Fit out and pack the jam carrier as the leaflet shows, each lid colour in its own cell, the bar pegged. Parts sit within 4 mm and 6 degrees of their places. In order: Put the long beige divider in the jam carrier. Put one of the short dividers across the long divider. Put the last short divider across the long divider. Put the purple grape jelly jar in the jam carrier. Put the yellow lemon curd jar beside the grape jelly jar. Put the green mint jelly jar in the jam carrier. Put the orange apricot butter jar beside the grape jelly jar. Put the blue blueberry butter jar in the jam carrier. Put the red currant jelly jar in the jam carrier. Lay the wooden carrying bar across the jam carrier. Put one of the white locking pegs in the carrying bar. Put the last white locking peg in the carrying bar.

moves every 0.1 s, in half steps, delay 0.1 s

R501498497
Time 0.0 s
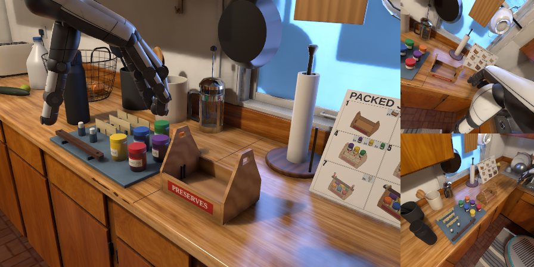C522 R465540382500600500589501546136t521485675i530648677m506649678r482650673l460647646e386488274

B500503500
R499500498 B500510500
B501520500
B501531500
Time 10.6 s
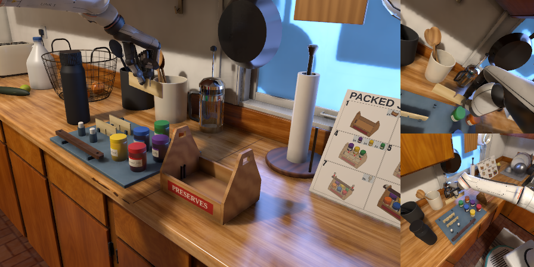C522 R457564528508600506583490555000t522558676i524576678m509563589r486560580l469559572e374502414

R558498409500512500500
R559498406497512499500
R557498407497510499500
R558496409498510501500
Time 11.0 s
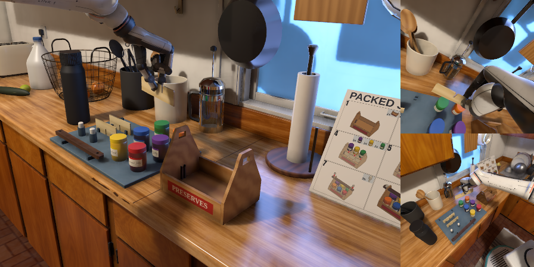C522 R470564508508600506587490548000t522558676i524576678m509564589r485561579l469560572e374497404

R558496409498512501500
R558498409499512498500
R555498408499512498500
R557498407497512499500
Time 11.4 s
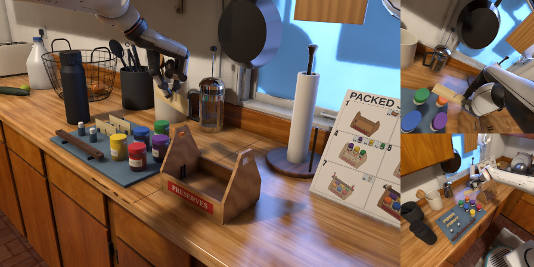C522 R483564489508600505591490541000t522558676i524576678m509564589r485561579l469560572e375495396

R558498409497512499500
R558498409500510500500
R557498407500510500500
R555502408499512498500
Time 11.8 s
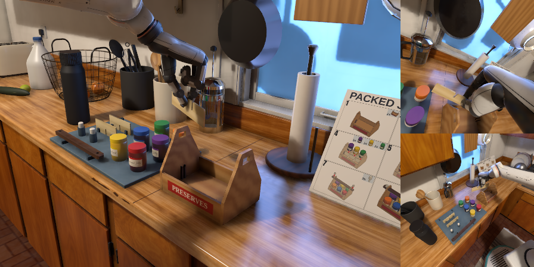C522 R495564469508600504594491533000t522558676i524576678m509564589r485561579l469560572e376494391

R554514410499512498500
R551532418497510499500
R543560433497508499500
R528584455499506498500
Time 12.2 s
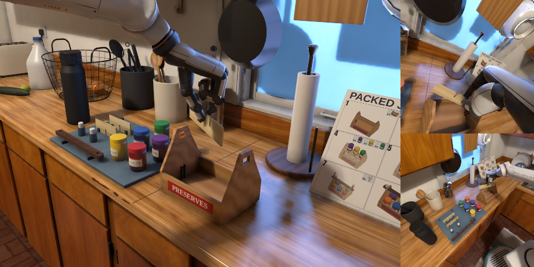C522 R507569450509600503596491526000t522558676i524576678m509564589r485561579l469560572e379494387

R513594475499504498500
R504590489
R499572498
R498550501
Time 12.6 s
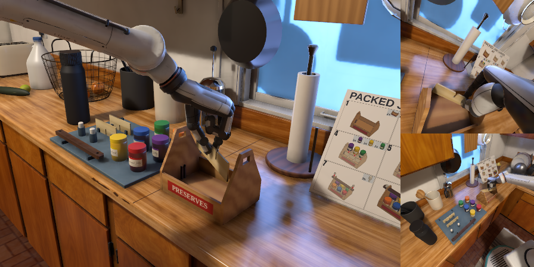C522 R510589445509600503597491524000t522558676i524576678m509564589r485561579l469560572e384496388

R496524500
hold
Rt506535483
hold
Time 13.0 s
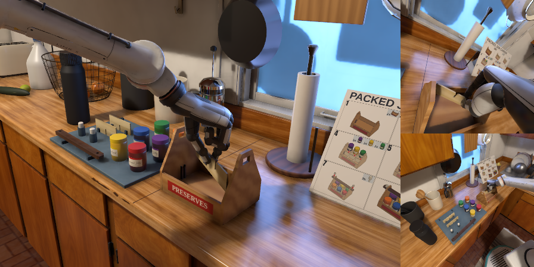C522 R510593446509600503597490524000t522558676i524576678m509564589r485561579l469560572e385497389

hold
hold
hold
R498498501
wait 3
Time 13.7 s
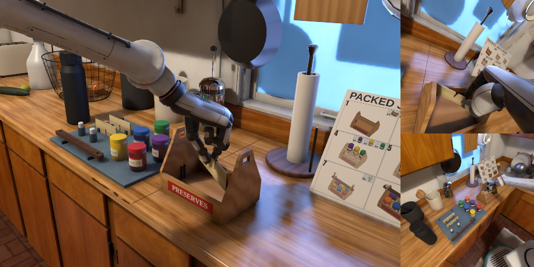C522 R510593446509600502597490524000t522558676i524576678m509564589r485561579l469560572e385497389

R499502498500488500500
R498504496500476500500
R498504496502472499500
R498502496501470497500
